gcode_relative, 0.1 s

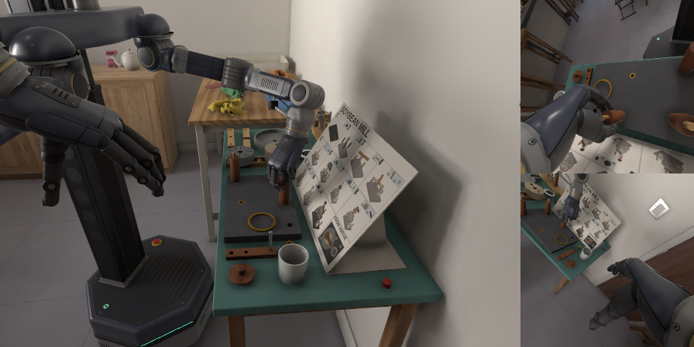R 440 -510 1094, 0 0 -100, 82 57 0, 96, tips 15 -12 123, 21 106 124, 4 106 125, -13 107 122, -28 104 102. L 580 -44 847, 14 23 -96, 49 83 27, 27, tips 15 -26 125, 25 -68 126, 6 -68 126, -10 -42 56, -22 -41 51. Base. Camera 707 -766 1301, -23 83 -51, 97 26 -1

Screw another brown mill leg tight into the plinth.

T2 G91 G1 X-0.1 Y0.5 Z0.1 A0.1 B-0.3 C10.9 S32.4
T2 M100 (thumb) 0.3 2.7 0.1
T2 M100 (index) 0.2 -1.7 0.0
T2 M100 (middle) 0.1 -1.5 0.0
